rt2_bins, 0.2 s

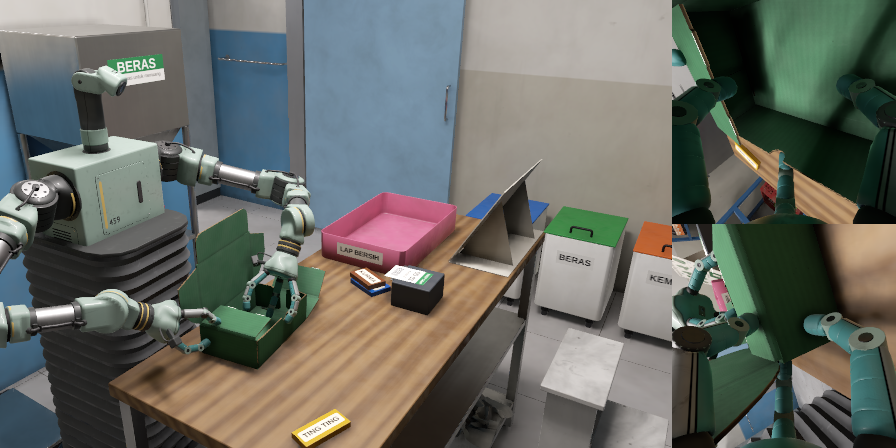R 449 -113 920, 39 78 -49, -69 -10 -71, 48, tips 0 -34 147, 26 15 147, -28 16 147. L 528 24 918, 0 -62 -79, -42 71 -56, 103, tips 0 61 148, 49 -28 148, -55 -28 147. Base. Camera 1270 -998 1664, -44 81 -38, 88 48 1

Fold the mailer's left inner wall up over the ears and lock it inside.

0 128 128 128 128 128 128 193 128 128 128 128 128 128 128 128 128 128 111 127 123 127 126 35 128 134 127 136 124 127 119 122 127 128 128 128
